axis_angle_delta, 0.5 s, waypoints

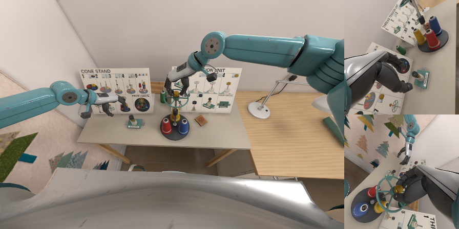R 449 0 1168, 0 0 -100, 7 100 0, 25, tips 15 27 124, 24 67 126, 6 67 125. L 423 302 1051, 0 0 -100, -76 65 0, 52, tips 15 -13 125, 23 -80 126, 6 -81 125. Base. Head 3 56. Camera 93 3 1533, 55 3 -83, 5 -100 0

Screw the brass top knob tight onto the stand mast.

right position: 0.3 0.1 0.0; rotation: 0.00 -0.01 1.00 56.8; gripper: 2.6; thumb: 0.0 -0.1 0.0; index: 0.0 0.0 0.0; middle: 0.0 0.1 0.0
left position: 0.0 0.0 0.0; gripper: 5.2; thumb: 0.0 0.0 0.0; index: 0.0 0.0 0.0; middle: 0.0 0.0 0.0
base: 0.0 0.0 0.0
